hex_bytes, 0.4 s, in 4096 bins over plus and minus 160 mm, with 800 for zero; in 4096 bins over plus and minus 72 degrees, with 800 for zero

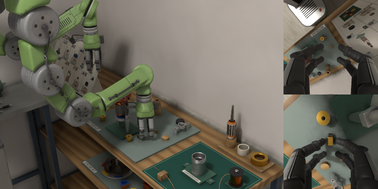R -25 895 1390, 0 100 0, -11 0 99, 22, tips 19 -19 146, 18 19 147, -18 19 146, -18 -18 147. L -227 686 1587, 1 100 0, -1 0 100, 33, tips 18 25 146, 18 -24 146, -18 -25 147, -18 24 147. Base. Camera 927, -2 46 89, 100 5 0

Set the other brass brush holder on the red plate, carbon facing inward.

801807828800800800DAA8008238008007CE7F38007EC7FE80082A7FF800800800800800800BD4800800800800800800800800800800800800800800800
